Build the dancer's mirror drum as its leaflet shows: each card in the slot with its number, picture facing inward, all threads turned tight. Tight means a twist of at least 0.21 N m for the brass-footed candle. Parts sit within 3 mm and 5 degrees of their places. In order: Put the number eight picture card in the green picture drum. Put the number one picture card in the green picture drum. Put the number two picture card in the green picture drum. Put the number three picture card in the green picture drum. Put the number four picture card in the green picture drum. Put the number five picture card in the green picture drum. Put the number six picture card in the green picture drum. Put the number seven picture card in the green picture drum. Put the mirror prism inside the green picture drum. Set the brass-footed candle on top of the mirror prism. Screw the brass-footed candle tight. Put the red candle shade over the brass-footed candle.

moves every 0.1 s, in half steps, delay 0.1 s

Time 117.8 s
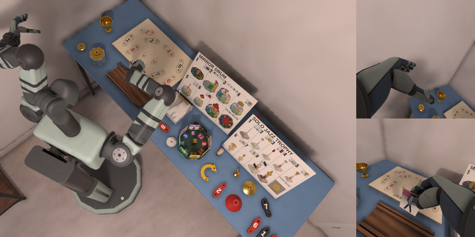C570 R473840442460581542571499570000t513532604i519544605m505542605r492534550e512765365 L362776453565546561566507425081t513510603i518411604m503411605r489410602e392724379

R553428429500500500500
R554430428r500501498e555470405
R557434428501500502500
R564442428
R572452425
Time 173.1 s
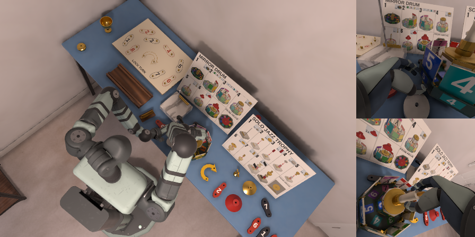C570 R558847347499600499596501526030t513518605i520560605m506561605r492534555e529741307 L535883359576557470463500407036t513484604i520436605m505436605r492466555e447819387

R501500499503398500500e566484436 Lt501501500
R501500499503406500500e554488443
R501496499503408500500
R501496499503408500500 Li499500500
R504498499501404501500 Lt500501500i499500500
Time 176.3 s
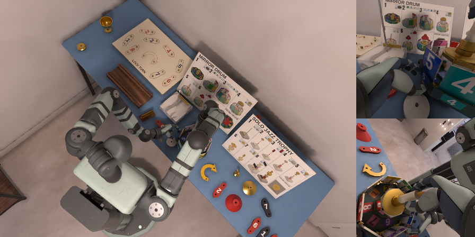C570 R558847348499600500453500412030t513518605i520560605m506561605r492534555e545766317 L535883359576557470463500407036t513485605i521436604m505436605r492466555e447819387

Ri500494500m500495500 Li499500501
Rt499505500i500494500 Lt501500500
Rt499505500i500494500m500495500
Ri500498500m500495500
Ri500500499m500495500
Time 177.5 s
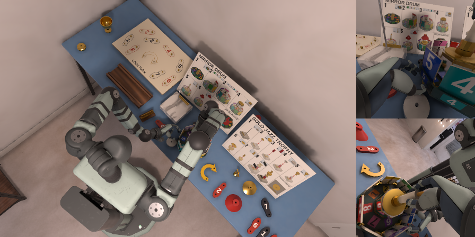C570 R559847348500600500446500416015t512526604i521553605m505554605r492534552e546766317 L535883359576557470463500407036t513485605i520436605m505436605r492466555e447819387

R499500496500592500500t502512496r500500498
R500498497500604500500t503512496r500500498
R499498499500610500500t503513496m500495498r500500498
R499498499500608500500r500501498
R499498499500606500500t503513496r500501498
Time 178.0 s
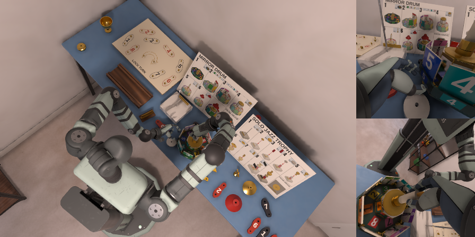C570 R559847348500600500401500487015t511526604i520552606m505553605r492534549e559761303 L535883359576557470463500407036t513485604i520436605m505436605r492466555e447819387

R499498499500608500500i499492497
R497498500500608500500t503514496i499491497m500494498r500501499e514460432
R497498500500608500500
R497498500501606499500t504515495 Li500500501
R499498499501608499500t504516495
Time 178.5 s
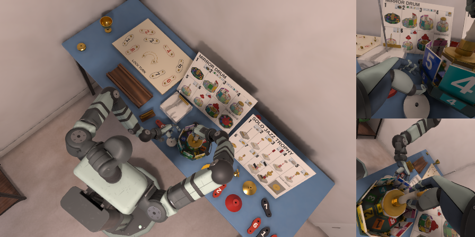C570 R559847347499600499434500575014t511525604i521551605m505553605r492536547e563750286 L535883359576557470463500407036t512485604i520436605m505436605r492466555e447819387

R497498500500608500500 Li500501500
R499500501500608500500
R500500500499604499500 Lt502501500
R499500499499604499500e445476547
R499500501499600499500e462496550
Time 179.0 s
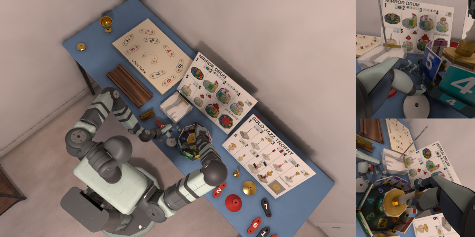C570 R559847347499600500524500597014t511526604i521552605m505553605r492536547e555740284 L535883359576557470463500407036t512485604i520436605m505436605r492466555e447819387

R500500500500600500500e469512559
R500500500500598500500
R500500500499602499500e425514587
R500500500499606499500t505516495i497491497 Li501500500
R500500500499608499500 Lt502501501
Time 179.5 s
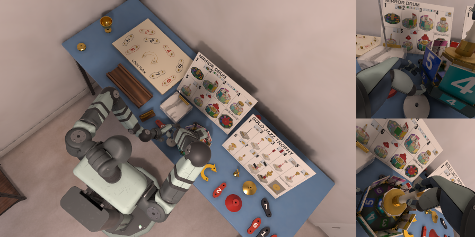C570 R558847347500600500591500542014t511526604i521552605m505553605r492536547e541741300 L535883359576557470463500407036t512485604i520436605m505436605r492466555e447819387

R501500499499610499500
R500500497500612500500
R500500497500610500500
R500500497499610501500
R500500497499610501500
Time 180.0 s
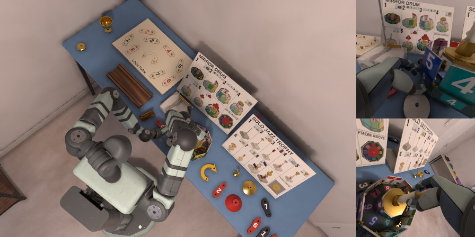C570 R559847348501600500585500448014t512525604i520552605m505553605r492536547e531751315 L535883359576557470463500407036t513485605i521437605m505436605r492466555e447819387

R500500497500610503500e482560541 Lt502501500
R500500497501610501500e480556537 Li499500500
R500498497500608500500e490556530
R499498499499608501500e511548517 Lt502501499
R499498499499606501500
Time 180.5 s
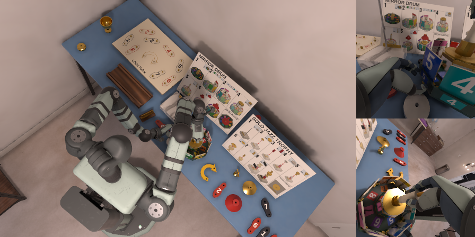C570 R559847348500600500502500400014t512526604i520552606m505553605r492536547e529765324 L535883359576557470463500407036t513485605i520437605m505436605r492466555e447819387

R500498494499608501500e564526487
R500498494500596500500e579510471
R500498494501556501500
Lt502500501
R497498497500502500500 Li501500500
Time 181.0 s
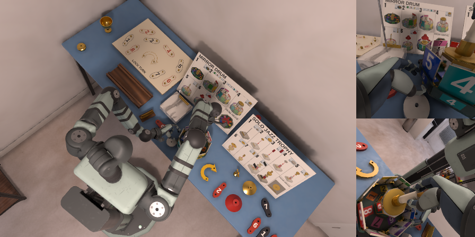C570 R559847348500600500435500424014t510526604i520552606m505554605r492536547e542770321 L535883359576557470463500407036t513485604i519436605m505436605r492466555e447819387

Li501500500
R497498497t508515495m500493497
hold
Rt508514495i498491497m500494497
R499498496500498500500t503506499i499496499m500497499
R499498496500494500500t499500500i500501500m499500500
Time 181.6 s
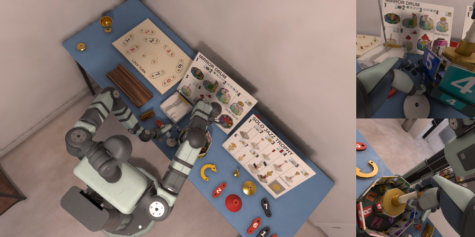C570 R559847348500600500435500424015t510526604i520552606m506554605r492536547e542770321 L535883359576557470463500407036t513485605i520436605m505436605r492466555e447819387

R499498496500482500500m500501500
R499498496503468500500t500500499i500501500m500501500
R499500496503440500500t501499500i500501500m500501500
R500500497501412499500t500498500i500501500m500502500
R499500496500396500500t501494500i499506499m500505500r500499501 Li500499500
